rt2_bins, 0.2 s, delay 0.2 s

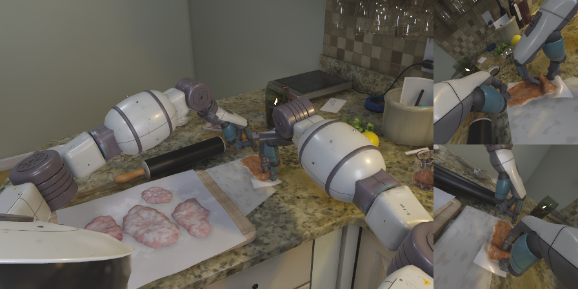R 949 -112 20, 0 1 -100, 89 46 0, 20, tips 21 37 153, 30 78 154, 6 76 154. L 1008 15 37, 1 0 -100, -77 64 0, 0, tips 44 -95 118, 40 -131 153, 7 -49 80. Camera -8 -280 636, 83 29 -47, 29 -95 -6

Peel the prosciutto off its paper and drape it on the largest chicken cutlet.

0 130 129 127 128 128 128 255 128 130 128 128 126 128 128 126 128 128 128 128 128 128 128 255 128 128 128 128 128 128 128 128 128
